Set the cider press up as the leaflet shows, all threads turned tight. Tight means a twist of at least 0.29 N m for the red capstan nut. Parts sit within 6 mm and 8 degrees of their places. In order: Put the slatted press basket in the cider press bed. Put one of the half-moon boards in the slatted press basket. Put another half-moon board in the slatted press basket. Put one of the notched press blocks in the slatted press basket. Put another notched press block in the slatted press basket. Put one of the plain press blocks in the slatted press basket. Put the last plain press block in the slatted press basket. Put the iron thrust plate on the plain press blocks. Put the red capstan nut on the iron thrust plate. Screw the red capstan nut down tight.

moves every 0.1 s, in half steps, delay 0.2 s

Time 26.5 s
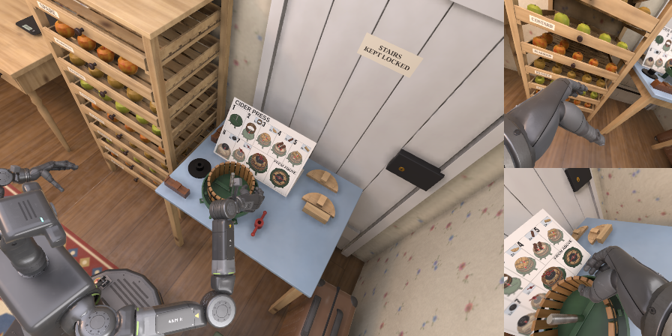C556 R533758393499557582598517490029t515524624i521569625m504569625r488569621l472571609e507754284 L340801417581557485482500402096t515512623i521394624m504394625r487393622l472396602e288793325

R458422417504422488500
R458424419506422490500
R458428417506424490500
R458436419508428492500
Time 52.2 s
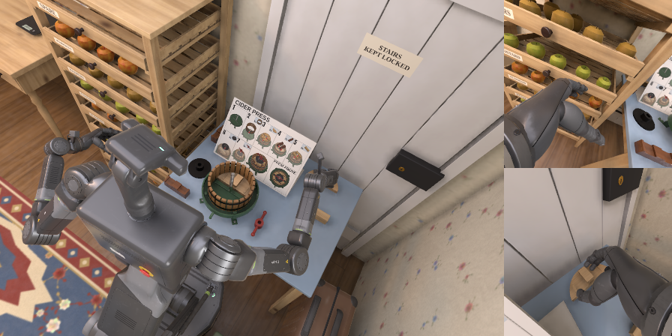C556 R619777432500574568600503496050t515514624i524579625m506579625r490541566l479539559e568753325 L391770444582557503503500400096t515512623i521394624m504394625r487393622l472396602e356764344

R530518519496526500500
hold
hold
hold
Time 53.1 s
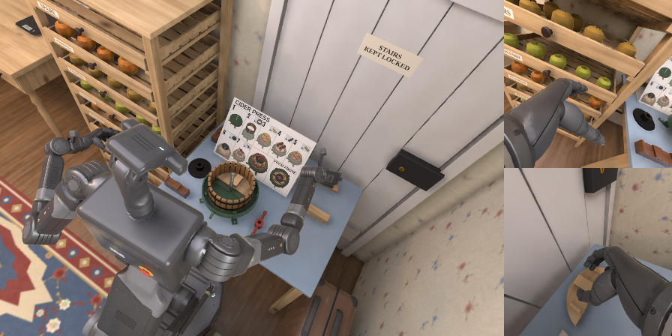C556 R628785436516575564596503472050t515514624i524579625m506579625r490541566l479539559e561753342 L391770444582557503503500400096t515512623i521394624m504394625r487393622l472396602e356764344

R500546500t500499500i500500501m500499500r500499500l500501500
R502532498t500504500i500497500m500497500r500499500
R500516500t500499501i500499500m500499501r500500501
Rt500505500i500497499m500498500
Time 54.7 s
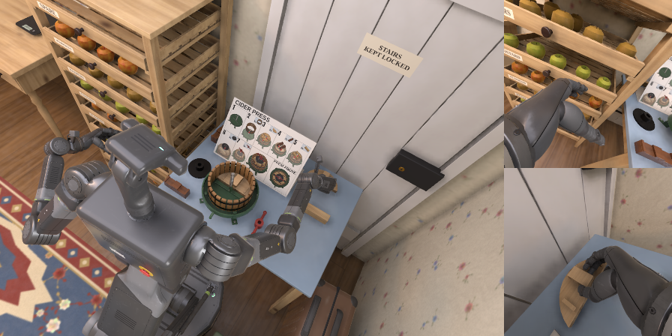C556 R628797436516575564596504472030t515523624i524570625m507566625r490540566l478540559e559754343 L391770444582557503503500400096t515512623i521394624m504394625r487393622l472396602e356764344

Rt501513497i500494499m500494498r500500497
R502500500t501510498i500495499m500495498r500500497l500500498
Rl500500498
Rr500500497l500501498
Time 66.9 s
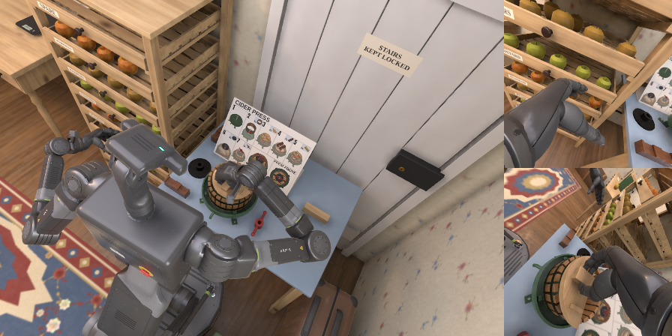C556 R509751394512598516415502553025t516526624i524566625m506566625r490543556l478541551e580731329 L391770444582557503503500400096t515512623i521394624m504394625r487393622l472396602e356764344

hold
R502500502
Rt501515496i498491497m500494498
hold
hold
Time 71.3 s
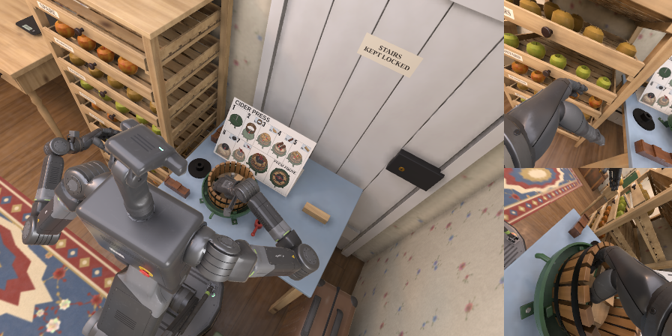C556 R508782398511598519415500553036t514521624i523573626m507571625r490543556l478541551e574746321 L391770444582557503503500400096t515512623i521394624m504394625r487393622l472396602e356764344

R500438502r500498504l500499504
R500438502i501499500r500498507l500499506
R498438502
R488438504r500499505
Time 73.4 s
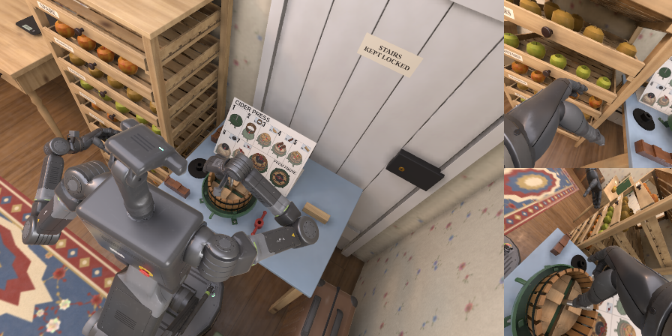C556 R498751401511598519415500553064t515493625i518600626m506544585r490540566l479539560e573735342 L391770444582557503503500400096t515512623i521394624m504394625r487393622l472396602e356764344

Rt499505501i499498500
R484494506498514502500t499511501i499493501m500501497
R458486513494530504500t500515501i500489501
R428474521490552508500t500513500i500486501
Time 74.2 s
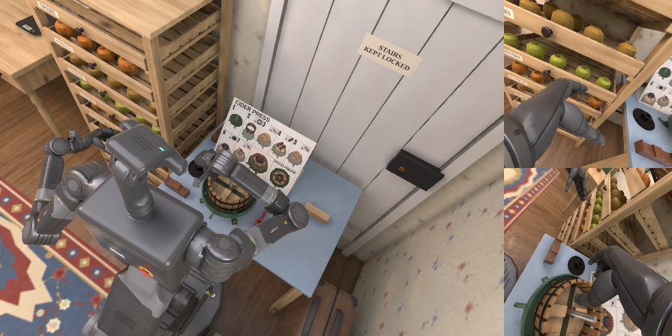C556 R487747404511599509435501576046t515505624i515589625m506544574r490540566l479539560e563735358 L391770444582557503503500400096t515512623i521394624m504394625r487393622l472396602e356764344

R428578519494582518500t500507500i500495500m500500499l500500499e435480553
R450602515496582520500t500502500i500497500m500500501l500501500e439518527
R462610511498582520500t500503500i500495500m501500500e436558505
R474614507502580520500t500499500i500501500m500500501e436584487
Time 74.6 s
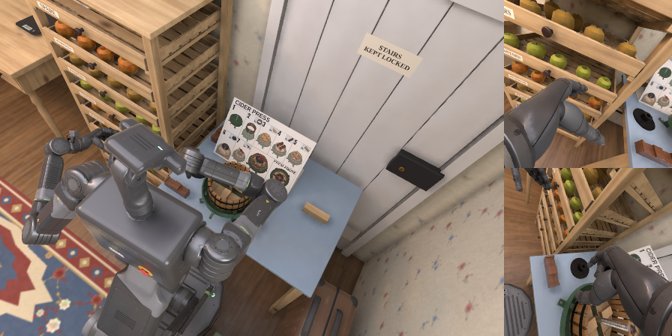C556 R468754409503600499482502598037t515511624i515583625m506544574r490540566l479539559e546732374 L391771444582557503503500400096t515512623i521394624m504394625r487393622l472396602e356764344

R478608504504576518500t500499500i500501500
R486592502504564516500i500501500
R492570502504548512500
R498540502504528506500
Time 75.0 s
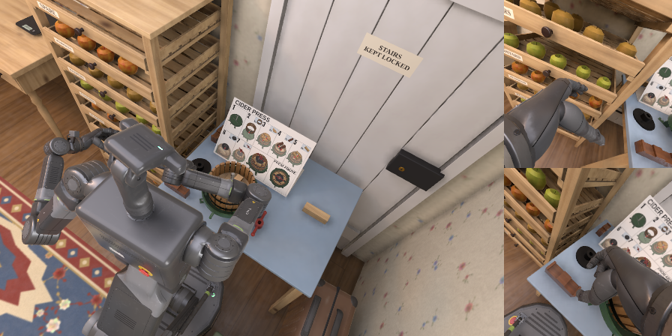C556 R461776411490599501534503594034t515513624i515580625m506544575r490540566l479540560e534745373 L391771444582557503503500400096t515512623i521394624m504394625r487393622l472396602e356764343

R500518500502512502500t500501500
R502502500
hold
hold
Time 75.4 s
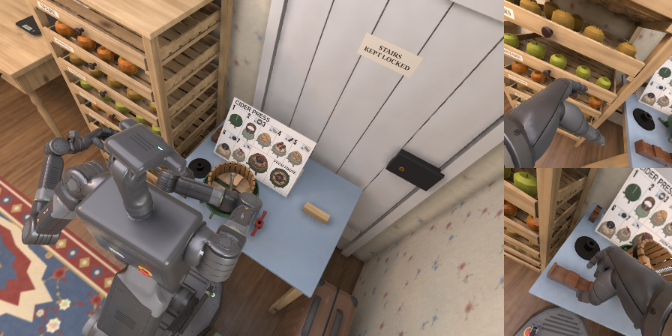C556 R460785411485599506554503584034t515513624i515580625m506544575r490540566l479540560e529753369 L391770444582557503503500400096t515512623i521394624m504394625r487393622l472396602e356764343

hold
R502516502
R502534502t500503500i500497500
R504550502m500500499e502512490
R504550502t501509499i501491499m500500497r500500498l500500498e504510490
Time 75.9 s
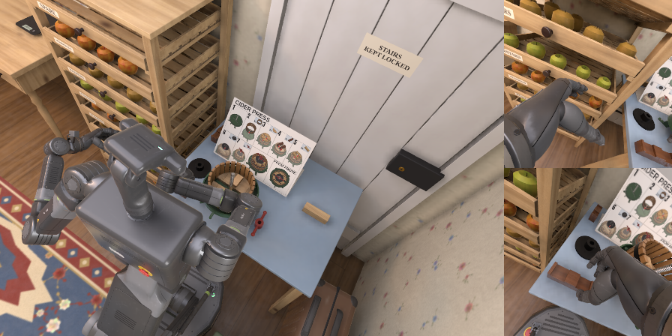C556 R460787411485599506554503584033t515513624i515580625m506544575r490540566l479540560e529753369 L391770444582557503503500400096t515512623i521394624m504394625r487393622l472396602e356764344

R504542502t500501500i500499500m500500499r500500501l500499500
R502532500t500507499i500493499r500500499l500500499
R502518500t499498500i499502500m500500502r500500501l500500501
hold
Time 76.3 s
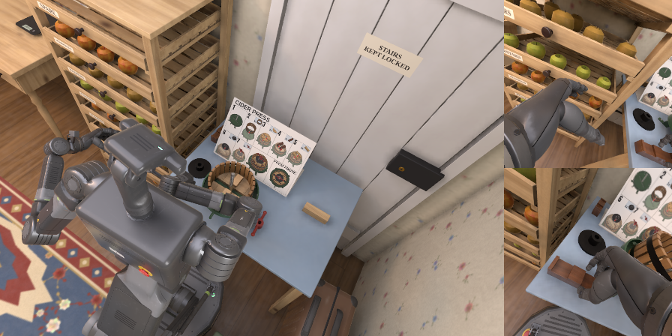C556 R460796412485599506554503584025t516519624i516575625m506544573r490540565l479539559e530755367 L391770444582557503503500400096t515512623i521394624m504394625r487393622l472396602e356764344

hold
R502498500t500502501i500498501
Rt500504500i500496500
Rt500505500i500496500
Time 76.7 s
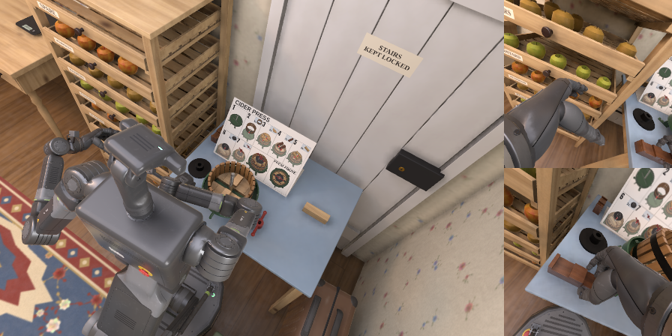C556 R460798411485599506554503584027t515518624i515575625m506544574r490540566l478539559e530756366 L391770444582557503503500400096t515512623i521394624m504394625r487393622l472396602e356764344

Rt500505500i500495500
Rt500504500
Rt500504500i500496500
Rt500502499
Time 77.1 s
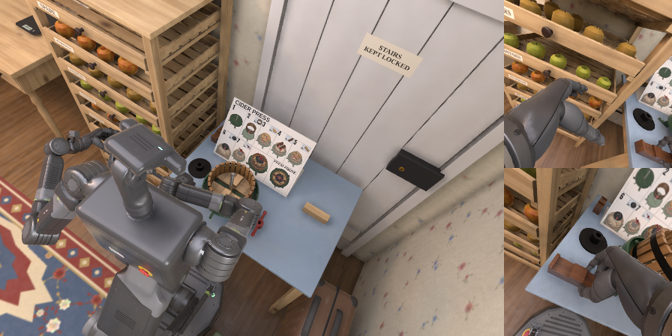C556 R460798411485599506554503584019t515523624i515571625m506544574r490540566l478539559e530756366 L391770444582557503503500400096t515512623i521394624m504394625r487393622l472396602e356764344

Rt501510497i501489497m500500498r500501498l501500499
Rt502518495i503481495m500500497r500500497l501500497
Rt502521495i503479494m500500497
Rt502520495m500500497r500500497
Rt502521494m500500497r500500497l500500498
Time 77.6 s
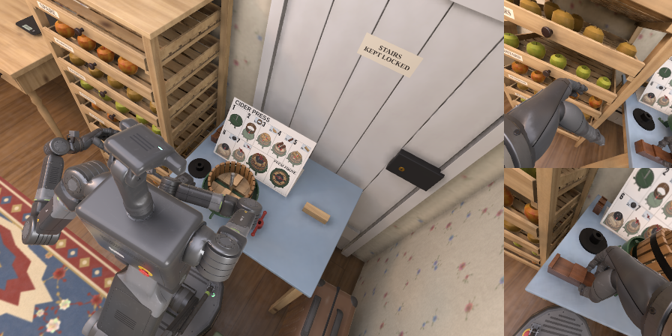C556 R460798411485599506554503584016t515525624i515569625m506544573r490541564l479539558e530756366 L391770444582557503503500400096t515512623i521394624m504394625r487393622l472396602e356764344

Rm500500497l500500498
Rm500500497r500500497l500500498
Rm500500497l500501498
hold
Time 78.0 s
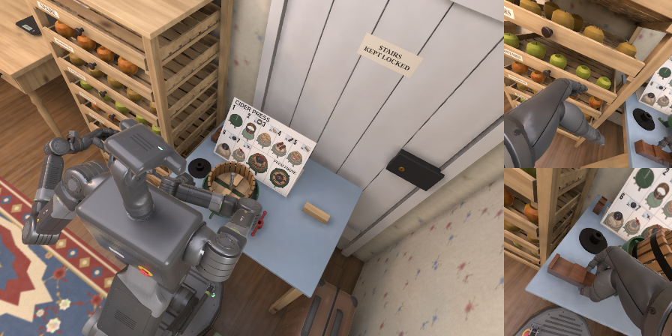C556 R460798411485599506554503584016t515525624i516569625m506544569r490540561l479540555e530756366 L391770444582557503503500400096t515512623i521394624m504394625r487393622l472396602e356764344

R502488502m500500497r500501498l500501498
R502466502
R502444496496500502500
R502430484494500502500m500501498r499501498l500501498e496480518
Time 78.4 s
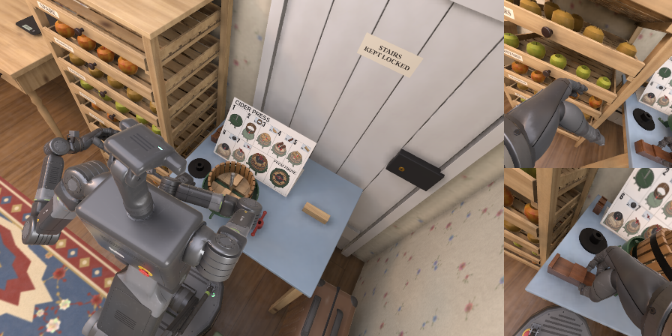C556 R460797411485599506554503584016t515526624i516569625m506544566r490540559l479541553e530756366 L391770444582557503503500400096t515512623i521394624m504394625r487393622l472396602e356764344

R509418468488494502500e506476518
R519402456484482504500e529446531
R537392453482472506500r500502499e565406537
R553390455484466508500e595368534
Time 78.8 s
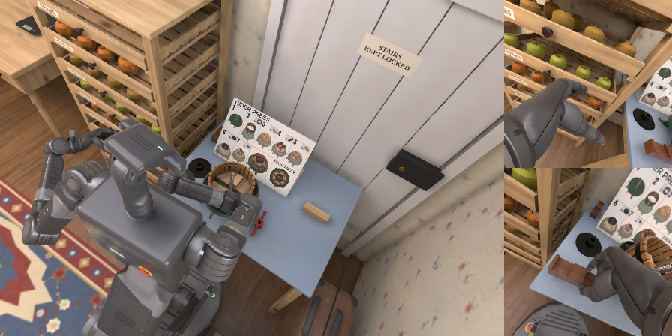C556 R460785408484599502553507585016t515526624i516569625m506545563r490541556l478542551e530753369 L391770444582557503503500400096t515512623i521394624m504394625r487393622l472396602e356764344

R571392459484462510500e618346512
R583396466486458512500e629364475
R595404474490456512500e629406435
R604410482494450512500
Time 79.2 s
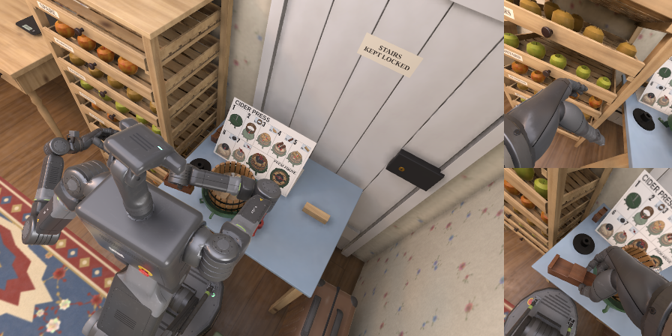C556 R468765399481597488534518592016t515526624i516569625m506545563r490543555l478542551e546731374 L391771444582557503503500400096t515512623i521394624m504394625r487393622l472396602e356764343

R612424490500446512500
R620434498504442512500e599492370
R626448508508438510500
R630464517512430510500
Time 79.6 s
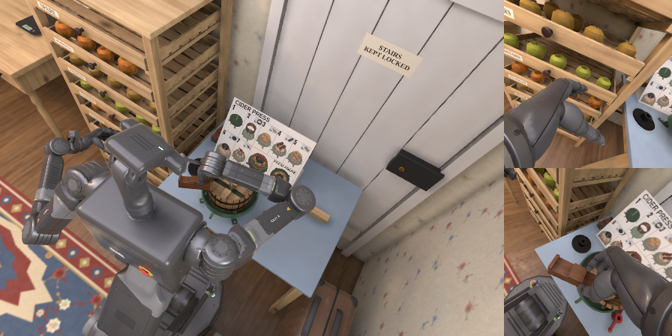C556 R487748394480595478502523597016t515526624i516569625m506545563r490543555l478542551e570717357 L391770444582557503503500400096t515512623i521394624m504394625r487393622l472396602e356764344

R625490528516426508500
R619520540518424506500
R595548550518424502500
R565570553518426500500
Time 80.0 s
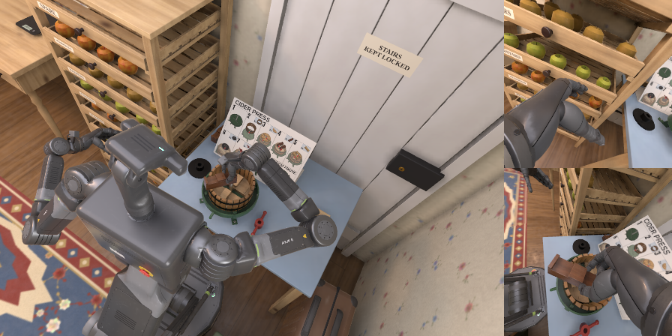C556 R511740396483596476459515590016t515526624i515569625m506545563r490543555l478542551e582718335 L391770444582557503503500400096t515512623i521394624m504394625r487393622l472396602e356764344

R533578545516438500500
R513576530512456500500
R504568516508476500500
R498566506504490498500
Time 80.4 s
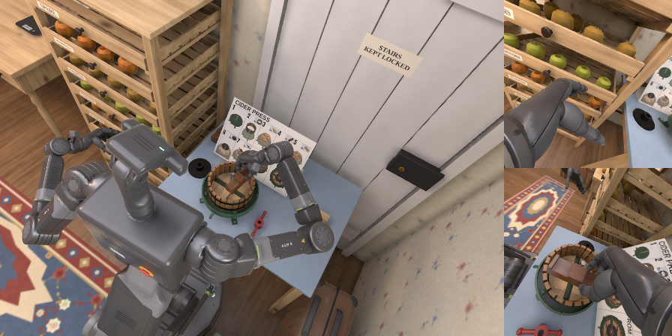C556 R525752405492598481422505563016t515526624i515569625m506545563r490543555l478542551e580725334 L391770444582557503503500400096t515512623i521394624m504394625r487393622l472396602e356764344

R500560502
R500556500
R500540500
R500520500
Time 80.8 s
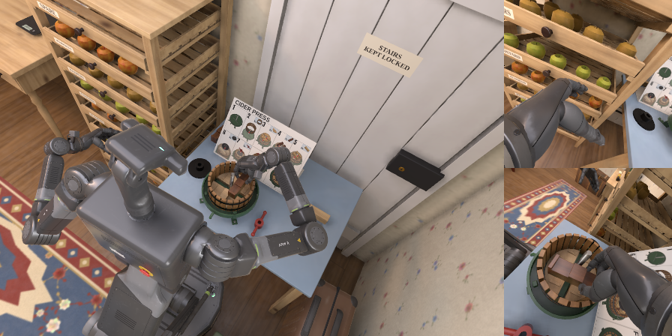C556 R525765408494599484416504554016t515526624i515569625m506545563r490543555l478542551e578731335 L391770444582557503503500400096t515512623i521394624m504394625r487393622l472396602e356764344

hold
hold
hold
hold
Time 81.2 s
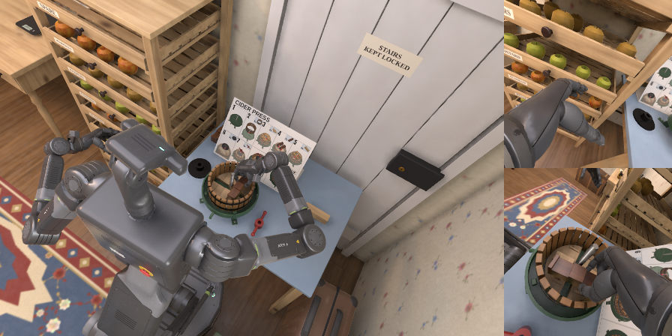C556 R525771408494599484416504554016t515526624i515569625m506545563r490543555l478542551e577734334 L391770444582557503503500400096t515512623i521394624m504394625r487393622l472396602e356764344

R502504500498502506500
R502508500494504510500
R504516500
R502518500
R498522502500502500500
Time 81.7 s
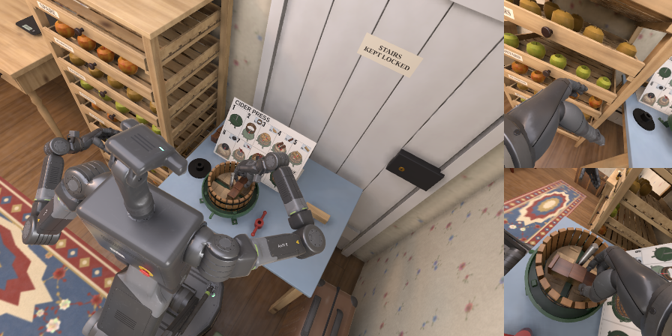C556 R525771408491598483417502555016t515526624i515569625m506545563r490543555l478542551e577735333 L391770444582557503503500400096t515512623i521394624m504394625r487393622l472396602e356764344

R496520502
R498516502
R500510502
R500510502
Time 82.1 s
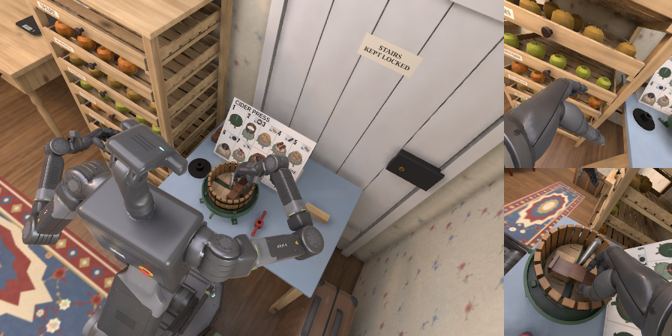C556 R525775408490598482417502556016t515526624i515569625m506545563r490543555l478542551e576736333 L391770444582557503503500400096t515512623i521394624m504394625r487393622l472396602e356764344

R502512500
R502510500
R502504500
hold
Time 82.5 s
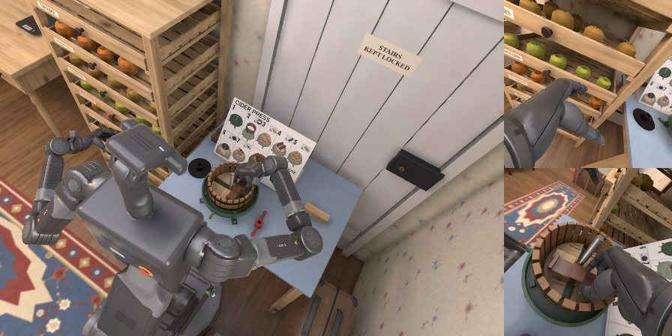C556 R524778408490598482417502556016t515526624i516569625m506545563r490543555l478542551e575737333 L391770444582557503503500400096t515512623i521394624m504394625r487393622l472396602e356764344

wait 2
R502500500t501510498i501489498
R502502500t500499500i500499500
Ri500501500
Rt500498500i500501500
Rt500499500i500502500
Rt500498500i500503500
Rt500497500i500504500
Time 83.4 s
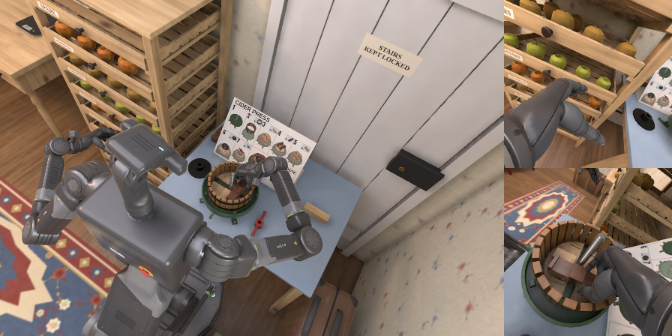C556 R524778408490598482417502556019t515524624i515571626m506545563r490543555l478542551e575738333 L391770444582557503503500400096t515512623i521394624m504394625r487393622l472396602e356764344

Rt500497500i500502500m500500502r500499501l500499501
Rm500499506r500499502 Li499500500m500508500r500503501
Rt500498500r500499505l500499504 Li497500500m500530494r500525500l501510505
Rm500500506r500499504l501499504 Li495500500m501553474r501555484l504540505
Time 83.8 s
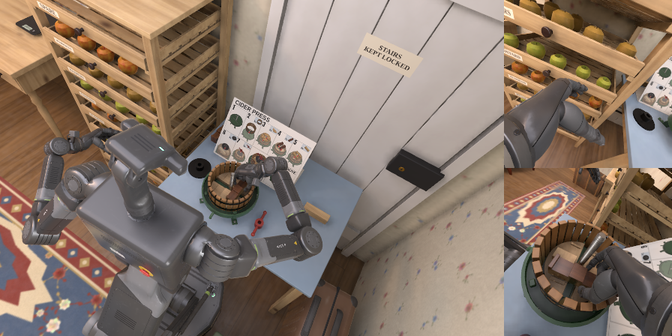C556 R525779408490598482417502556024t515521624i515574626m506545564r490543556l478541551e575738333 L391770444582557503503500400096t515512623i521394624m504394625r487393622l472396602e356764344

Rm500500506r500498507l501499506 Li495500500m502552453r502560458l507563484
Rr500499505 Lm502532456r502540445l506553458
Rr500499505l501499504 Lr501514460l503526456
Rr500500502l500500502 Lr501502483l501504471
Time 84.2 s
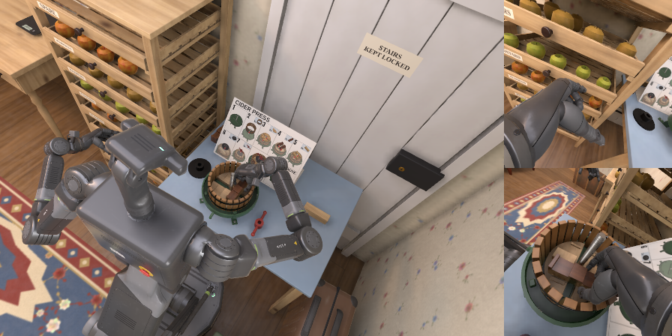C556 R525779408490598482417502556025t515519624i515574626m506544572r490541562l479540556e575738333 L391770444582557503503500400074t515512623i516395624m505452591r489454595l477448600e356764344

Rl500500501 Lr501500496
Lm500500499l500500496
Lr500500499l500500498
Rr500500501
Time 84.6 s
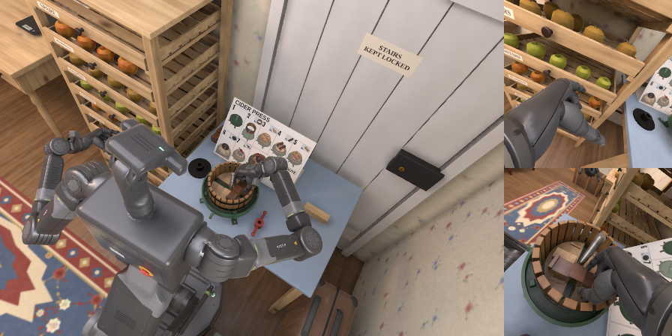C556 R525778408490598482417502556025t515519624i515574626m506544574r490540565l478539559e575738333 L391770444582557503503500400072t515512623i515395624m506456575r490460567l479461561e356764344

Rm500500501
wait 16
R502478500 L526498495500510498500t500498501i500508502
R502458500 L554496491500522498500t500493502i500513502
R502440502e510470508 L588490484500536496500t500488501i500516501
R502440502 L610486482500542494500t500487501i500512500
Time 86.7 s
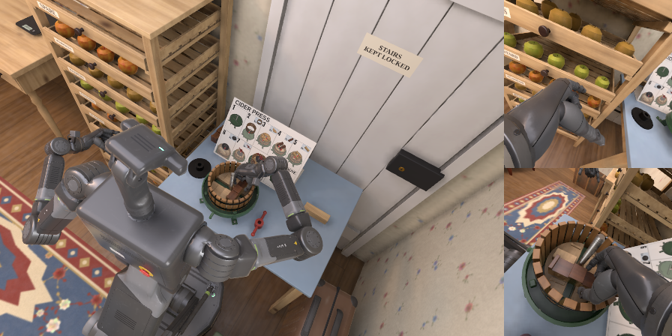C556 R525776408490598482417502556025t515519624i515574626m506544574r490540566l478539559e575737333 L394770443582557500500500400069t515512623i515399625m506456574r490460566l478461560e356764344

R502438502 L624484480498544494500t500490500i500510500
R508440498498502502500 L632482481498542494500i500511500
R536454497492512508500 L630480485500530498500t500497498i500505500
R570470491484524514500 L634480487500518504500t500492499i500505500
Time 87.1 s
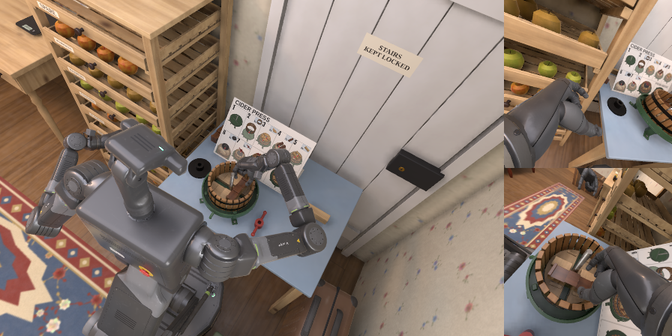C556 R525765408490598482417502556025t515519624i515574626m506544574r490540566l479539559e577732334 L415768439581554477472500404046t515497626i515415626m506456574r490460566l478461560e355765352

R602494488476536522500 L632484493500498518500t500489500e515514562
R618510484473542525500 L634486495499480530500t500495500i500507499e531522573
R620522482475542528500 L626490506499462536500i500501500e560534583
R614524482479540528500 L616492518499454536500t500497500e596544598
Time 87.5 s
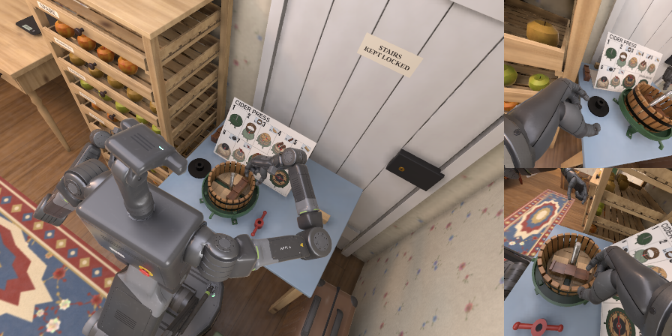C556 R538760406476594474428501569025t515519624i515574626m506544574r490540566l479539559e580729330 L439766436575559469464497407035t515488624i515421626m506456574r490460566l478461560e356767364

R614528482479542530500 L607502534495446536500t501485498i501512498m500500498r500500498l501499498e636548607
R620532482479544532500 L603514550491438538500t500499500i500499500m500501500r500499500l501500500
R622532480483542532500 L593528568491436534500t500501500m500500501r500500501
R618528480485542532500 L580542582493438526500t499505501m500500501r500500501l500500501
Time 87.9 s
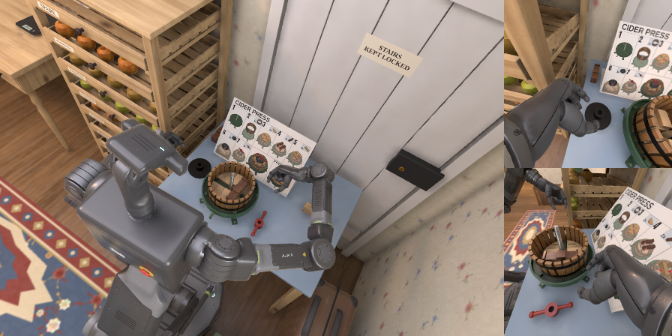C556 R559765402451582472450500587025t515519624i515574626m506544574r490540566l479539559e581730322 L461766440565575490496490401023t515481624i516429625m506456573r490460565l479461559e373775382

R598522482489536530500 L562552593498444516500
R572512485494528522500 L546552599500448510500e587490534
R544504491496516514500 L534544607502454506500e563476551
R518500496498508504500 L530532611502460502500e547462571
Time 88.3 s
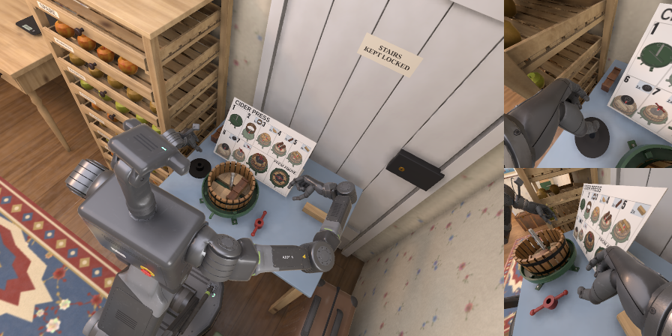C556 R580769399428567481475500597025t515519624i515574626m506544574r490540566l478539559e581732321 L477775456553585510536488407031t515485625i515422625m506456574r490460566l479461560e402778394

L530524609500466500500e541454575
L532520605500472500500e541444575
L536518597500478500500e541442569
L536520589e537444561
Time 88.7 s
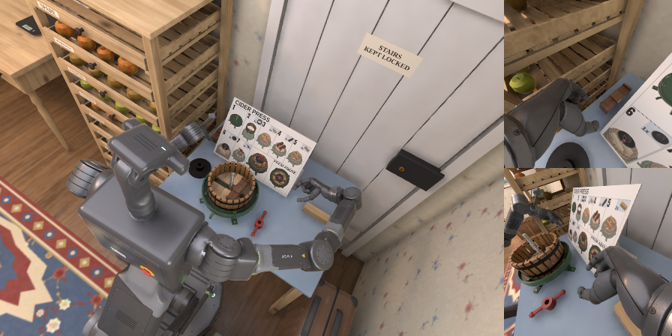C556 R584770398425564485480500598025t515519624i515574626m506544574r490540566l478539559e581732322 L484781477546586523559489420031t515485625i515422625m506456574r490460566l479461560e414771406

L535520577500494498500e539454545
L529518561e537464529
L519512538
L508506518
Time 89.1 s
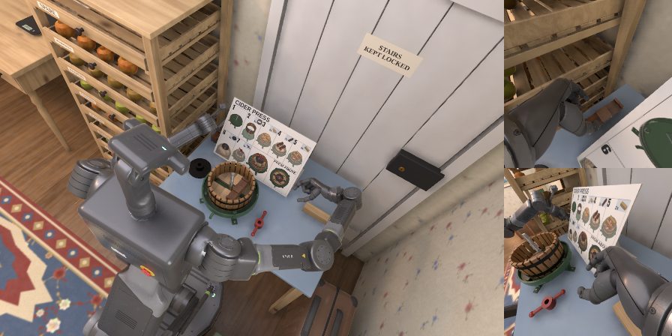C556 R584770398425564485480500598025t515519624i515574626m506544574r490540566l479539559e581732321 L492784494544586527565490425031t515485625i515422625m506456574r490460566l479461560e422761418

hold
hold
hold
hold
